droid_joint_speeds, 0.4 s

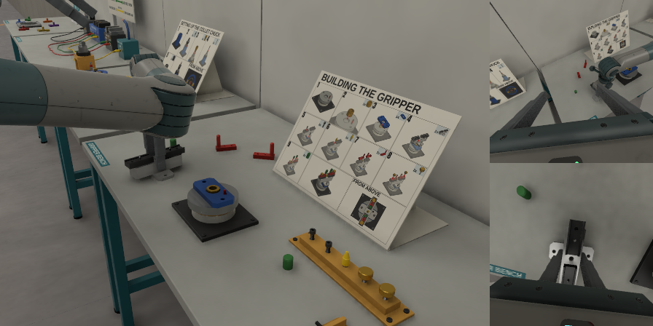R joints 74 0 -88 82 -107 90 73, 565 125 830, 1 0 -100, 16 -99 0, 42. L joints 54 70 -8 144 -94 94 40, 481 332 1194, 71 -24 -66, -36 -93 -4, 128. Torso joints 701. Base. Camera 229 -941 1353, 45 78 -43, 87 -50 0

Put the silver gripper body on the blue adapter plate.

[0.17, 0.15, 0.06, 0.21, 0.18, 0.09, -0.61, 0.75, 0.01, 0.00, 0.00, 0.01, 0.00, 0.00, 0.01, 0.00, 0.001, 0.000, 0.000, 0.000]
